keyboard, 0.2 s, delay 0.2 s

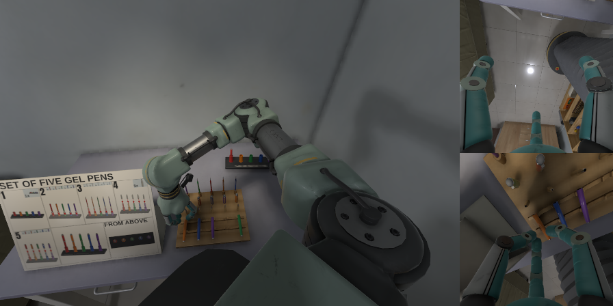R -168 580 311, 0 100 0, 58 0 -81, 13, tips 0 -9 147, 23 13 147, -7 4 147. L -425 298 -37, 0 100 0, 71 0 70, 142, tips 0 82 147, 71 -41 147, -71 -41 147. Base. Head -45 42. Camera 668, 0 67 74, 100 0 0

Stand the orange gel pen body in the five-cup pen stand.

R> x1
